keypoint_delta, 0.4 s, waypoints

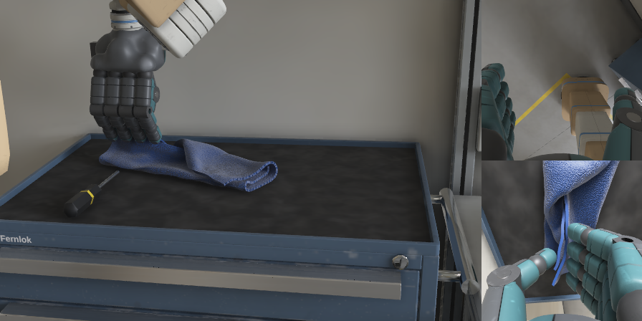R -199 337 1214, 1 100 0, -30 1 -95, 15, tips 0 -22 180, 43 19 183, 14 19 183, -14 19 183, -43 19 183. L -933 310 863, 0 100 0, 82 0 57, 156, tips 0 97 180, 43 -93 183, 14 -93 183, -14 -93 183, -43 -93 183. Camera 407, -1 32 95, 100 3 0

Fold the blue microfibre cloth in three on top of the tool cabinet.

R496492501499501495501501503t500500500i500499500m500500500r500499500l500499500 L500500500
